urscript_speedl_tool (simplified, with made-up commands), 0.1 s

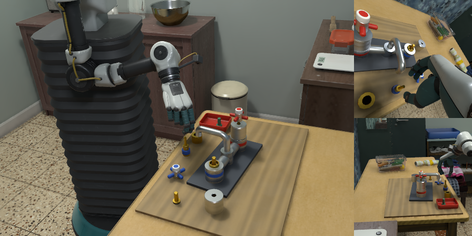R -16 565 931, 0 100 0, 32 0 -95, 37, tips 15 21 124, 24 73 125, 6 73 125, -10 40 66, -21 39 59. Base. Camera 682, -3 50 87, 100 7 0

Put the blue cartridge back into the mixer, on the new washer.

speedl(in_tool([-0.002, 0.003, 0.087, 0.00, 0.00, 0.00]), a=5)
rq_move(157)
set_thumb([0.000, 0.000, 0.000])
set_index([0.000, 0.000, 0.000])
set_middle([0.000, 0.000, 0.000])
set_ring([0.000, 0.000, 0.000])
set_little([0.000, 0.000, 0.000])
set_base([0.000, 0.000, 0.00])
